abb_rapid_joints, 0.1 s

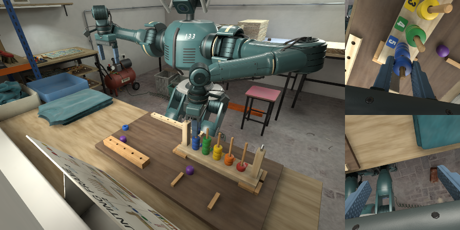R joints 121 82 -90 131 -66 110 -127, 286 -321 282, 0 0 -100, 0 -100 0, 110. L joints 107 64 -112 124 -87 80 -17, 370 259 128, 0 0 -100, 96 26 0, 29. Torso joints 332. Base. Camera 848 534 530, -66 -53 -52, -61 79 -3
T_ROB_R: MoveAbsJ [120.6,82.0,-89.5,130.8,-65.6,110.0,-126.8], vmax, fine, tool0;
T_ROB_R: g_MoveTo 110.0;
T_ROB_L: MoveAbsJ [107.1,64.2,-112.1,123.9,-87.3,80.3,-16.6], vmax, fine, tool0;
T_ROB_L: g_MoveTo 28.7;
Set_torso [332.5];
Set_base [0.0,0.0,0.0];

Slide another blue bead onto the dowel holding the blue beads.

T_ROB_L: MoveAbsJ [104.8,64.0,-113.1,123.8,-89.9,78.3,-16.3], vmax, fine, tool0;
T_ROB_L: g_MoveTo 38.7;
